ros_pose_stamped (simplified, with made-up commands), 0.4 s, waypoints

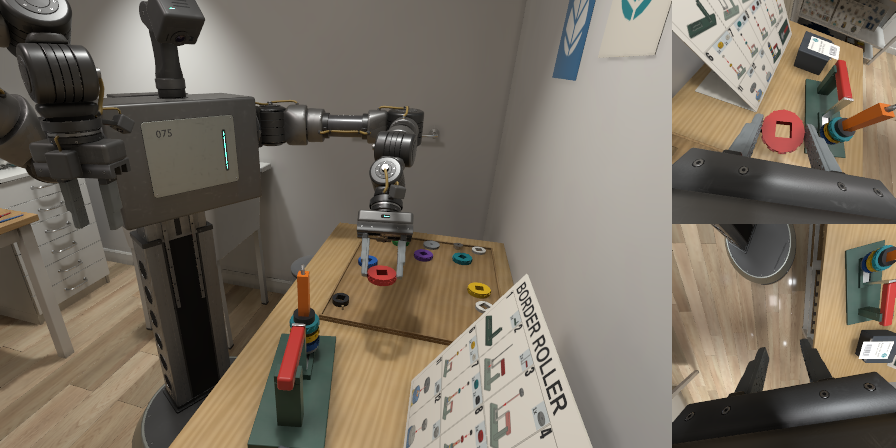R 360 -260 1153, 0 0 -100, 74 67 0, 45. L 599 142 1006, 46 -57 -68, -78 -62 0, 57. Camera 992 -359 1377, -66 63 -40, 69 73 1
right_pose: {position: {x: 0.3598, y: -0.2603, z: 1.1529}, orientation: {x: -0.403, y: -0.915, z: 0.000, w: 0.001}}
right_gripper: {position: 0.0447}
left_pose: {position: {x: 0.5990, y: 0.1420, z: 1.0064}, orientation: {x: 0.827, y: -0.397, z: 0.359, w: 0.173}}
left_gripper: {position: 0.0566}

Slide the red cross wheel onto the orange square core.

right_pose: {position: {x: 0.3599, y: -0.2601, z: 1.1531}, orientation: {x: -0.403, y: -0.915, z: 0.000, w: 0.001}}
left_pose: {position: {x: 0.5349, y: 0.0330, z: 1.0695}, orientation: {x: 0.817, y: -0.416, z: 0.356, w: 0.180}}
left_gripper: {position: 0.0467}
